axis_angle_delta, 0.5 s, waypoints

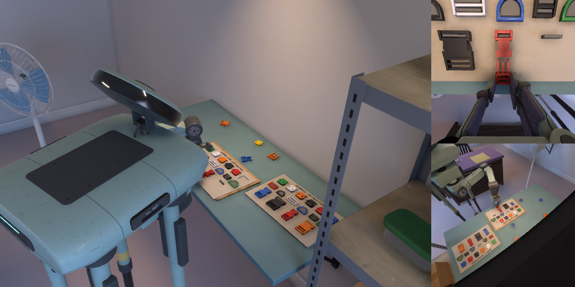R 532 157 31, 0 -1 -100, -34 -94 1, 27. Base. Camera -419 -686 1042, 66 51 -55, 61 -79 0

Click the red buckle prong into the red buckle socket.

position: 0.8 -0.3 -0.1; gripper: 0.0
base: 0.0 0.0 0.0
